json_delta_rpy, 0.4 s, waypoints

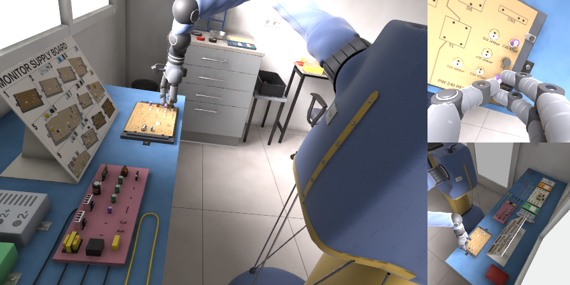R 643 -419 47, 11 -8 -99, 46 -88 12, 0, tips 0 -10 175, 15 12 179, -15 1 174. Camera 427 577 531, 0 -84 -53, -98 -11 17

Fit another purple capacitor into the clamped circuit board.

{"arm": {"position": {"x": 0.7, "y": -1.4, "z": 7.2}, "rotation": {"roll": -0.2, "pitch": 0.0, "yaw": -0.8}, "thumb": {"thumb_x": 0.0, "thumb_y": -1.6, "thumb_z": 0.1}, "index": {"index_x": 0.0, "index_y": 1.5, "index_z": 0.0}, "middle": {"middle_x": 0.0, "middle_y": 1.5, "middle_z": 0.0}}}
